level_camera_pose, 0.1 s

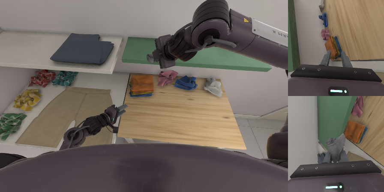R 55 322 420, -28 68 68, 25 73 -63, 22. L -121 594 275, 57 50 65, -33 86 -38, 35. Base. Head 0 58. Camera 755, 0 85 53, 100 0 0
R514581355472568568525573437022 L470648319557550565467586462035 B500500500 E500500

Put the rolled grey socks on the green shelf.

R512580362474568569524574437022
